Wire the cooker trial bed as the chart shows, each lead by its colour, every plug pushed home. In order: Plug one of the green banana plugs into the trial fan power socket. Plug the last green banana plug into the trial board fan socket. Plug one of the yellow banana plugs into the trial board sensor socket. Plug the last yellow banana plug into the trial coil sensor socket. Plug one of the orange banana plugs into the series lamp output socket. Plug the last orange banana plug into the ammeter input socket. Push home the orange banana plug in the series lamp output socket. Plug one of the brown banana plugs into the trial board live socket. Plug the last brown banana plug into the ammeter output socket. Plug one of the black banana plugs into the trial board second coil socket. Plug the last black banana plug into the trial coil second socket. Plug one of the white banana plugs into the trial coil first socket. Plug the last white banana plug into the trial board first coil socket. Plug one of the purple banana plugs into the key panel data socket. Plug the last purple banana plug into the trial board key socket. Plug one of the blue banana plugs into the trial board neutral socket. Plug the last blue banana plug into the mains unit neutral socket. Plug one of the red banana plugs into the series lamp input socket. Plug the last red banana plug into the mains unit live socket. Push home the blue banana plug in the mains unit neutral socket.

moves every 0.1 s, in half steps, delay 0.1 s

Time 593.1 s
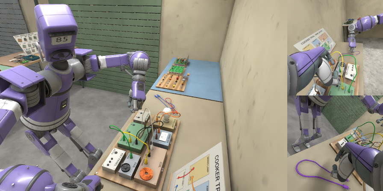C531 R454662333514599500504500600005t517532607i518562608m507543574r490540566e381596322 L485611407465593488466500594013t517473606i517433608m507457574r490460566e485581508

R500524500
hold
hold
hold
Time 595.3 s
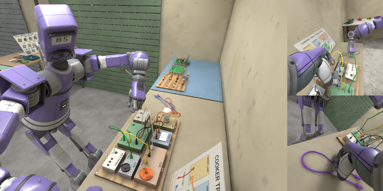C531 R454677333514599500503499600000t517538607i519552607m507543574r490540566e385601323 L485611407465593488466500594013t517473606i517433608m507457574r490460566e485581508

Rt500504500
Rt500500499i500500501
Rt501504497i501496498m500500499r500500499
Rt501508495i501493496m500500497r500500497
Rt501511494i502491495
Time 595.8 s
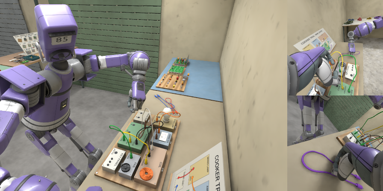C531 R454677333514599500503499600000t518538607i519552607m507543573r490540566e385601323 L485611407465593488466500594013t517473606i517433608m507457574r490460566e485582508

Rm500500497r500500497
Rm500500497r500500497
Rm500500497r500500497
R498500499m500500497r500500497
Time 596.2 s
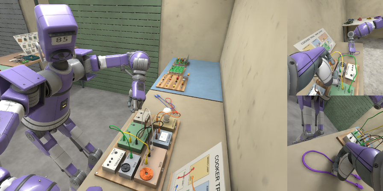C531 R454677333514599500503499600000t518539607i519552607m507543569r490540562e385601323 L485611407465593488466500594013t517473606i517433608m507457574r490460566e485581508

R498492499m500500497r500500497
R500482500m500500497
R500476500t501509495i502492496m500500497r500501497
R500476500t501506496i501495497m500500497
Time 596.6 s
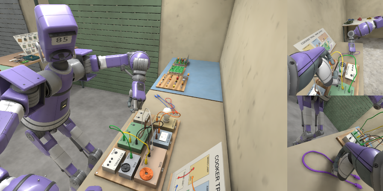C531 R454675333514599500503500600000t517539607i519552608m507543566r490540559e385600323 L485611406465593488466500594013t517473606i517433608m507457574r490460566e485582508

R501476498t501505497i501496498m500501498
R500482500r500502499 L500500500
R500490500
hold
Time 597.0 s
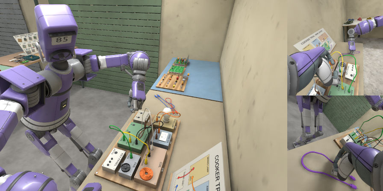C531 R454671333514599500503500600000t518538607i519552608m507544563r490542556e383599322 L485611407465593488466500594013t517473606i517433608m507457574r490460566e485581508

hold
hold
hold
R500494500r500500501
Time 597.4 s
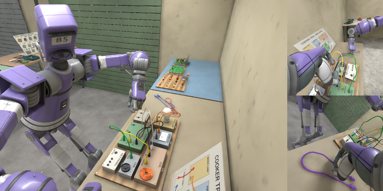C531 R454670332514599500503500600000t518538607i520552608m507544563r490543556e383598322 L485611407465593488466500594013t517473606i517433608m507457574r490460566e485581508

R503484500
R506474499500502500500
R507466501
R512454501503504500500
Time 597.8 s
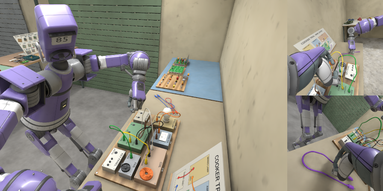C531 R454667332514599500504500600000t518538607i520552608m507544563r490543557e383598322 L485611407465593488466500594013t517473606i517433608m507457574r490460566e485581508

R518444499
R521436499503506500500e507478498
R527428498504506498500e511476499
R531416499504508498500e516478500
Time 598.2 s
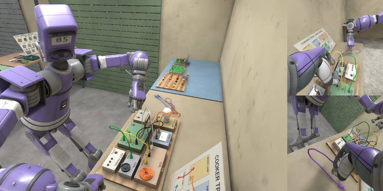C531 R459653332514599501508498600000t518538607i520552608m507544563r490543557e384593321 L485611407465593488466500594013t517473606i517433608m507457574r490460566e485581508

R537408501506508499500e524478501
R543404501506510499500e530476504
R544404499507512498500e535474504
R547404499507512498500
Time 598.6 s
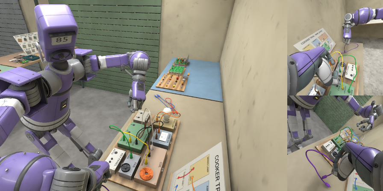C531 R466636332515599503514494599000t518538607i520552608m507544563r490543557e388589322 L485611407465593488466500594013t517473606i517433608m507457574r490460566e485581508

R547404499507512498500
R547402502507512498500
R542402505504510498500
R535404510504510498500e534458514
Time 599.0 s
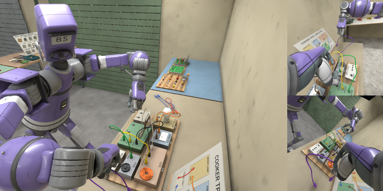C531 R477612332518598508523488597000t518538607i520552608m507544563r490543557e400581325 L485611407465593488466500594013t517473606i517433608m507457574r490460566e485581508

R530402514507512498500
R522402520507512498500
R516408528505512497500
R508410535505512497500
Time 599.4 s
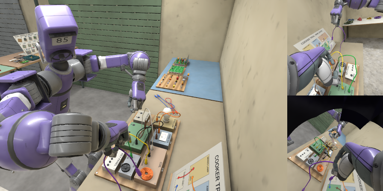C531 R483593335520598510530484594000t518538607i520552608m507544563r490543557e405575327 L485611407465593488466500594013t517473606i517433608m507457574r490460566e485582508

R502410542507510498500t501507496i501495497r500500499e501462508
R493412551507510498500t501508496i501494496
R487420556506512499500t501507496i501495497m500501500
R482424565507512498500t500506497
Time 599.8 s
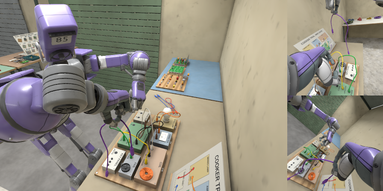C531 R484573345522597512538480590000t518539607i520552608m507544563r490543556e405567329 L485611407465593488466500594013t517473606i517433608m507457574r490460566e485581508

R479426572507512498500
R478434577508512499500i500495497e479474501
R478436582508512499500
R482444588508512499500
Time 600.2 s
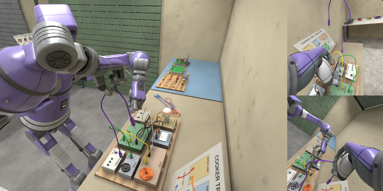C531 R480558360525596515546475585000t518539607i520552608m507545563r490543556e402561329 L485611407465593488466500594013t517473606i517433608m507457574r490460566e485581508

R486454588508512496500
R490462584508512496500
R491466579507512498500e497474510
R493474571506510499500e503474512
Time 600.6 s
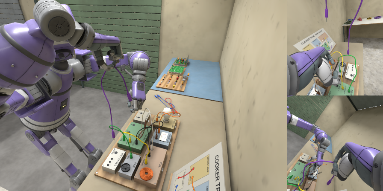C531 R477547379528594517553470579000t518539607i520552608m507545563r490543556e401556331 L485611407465593488466500594013t517473606i517433608m507457574r490460566e485581508

R494478562506508499500e501478511
R499484550506506499500r500500501e507484511
R499490543504504498500e511492509
R501494531501504498500e511498506
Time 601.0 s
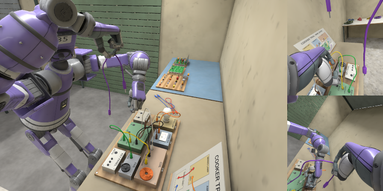C531 R476542393530594519558467574000t518539607i520552608m507545563r490543556e402551333 L485611407465593488466500594013t517473606i517433608m507457574r490460566e485581508

R501496521503502500500e513500506
R500498513e509502502
hold
hold
